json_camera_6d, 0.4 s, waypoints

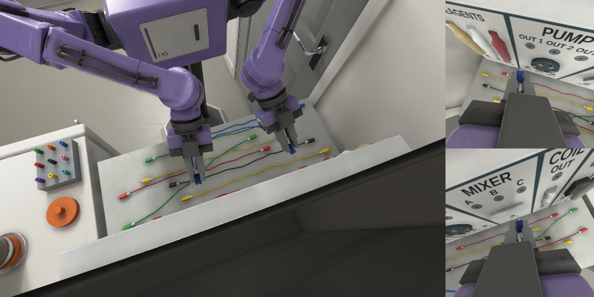R -63 66 548, 9 87 48, -99 14 -6, 14. L 173 -11 578, 43 75 50, -86 50 -1, 14. Base. Camera 776, 0 -37 -93
{"right": {"position": [-0.063, 0.066, 0.548], "rotation": [0.121, 0.473, -0.873, -0.988, 0.141, -0.061], "gripper": 0.014}, "left": {"position": [0.173, -0.011, 0.578], "rotation": [0.256, 0.432, -0.865, -0.865, 0.502, -0.005], "gripper": 0.014}, "base": [0.000, 0.000, 0.000]}

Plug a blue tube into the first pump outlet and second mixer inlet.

{"right": {"position": [-0.030, 0.087, 0.524], "rotation": [0.240, 0.447, -0.861, -0.948, 0.299, -0.109], "gripper": 0.009}, "left": {"position": [0.185, 0.018, 0.551], "rotation": [0.128, 0.483, -0.866, -0.927, 0.368, 0.069], "gripper": 0.009}, "base": [0.000, 0.000, 0.000]}
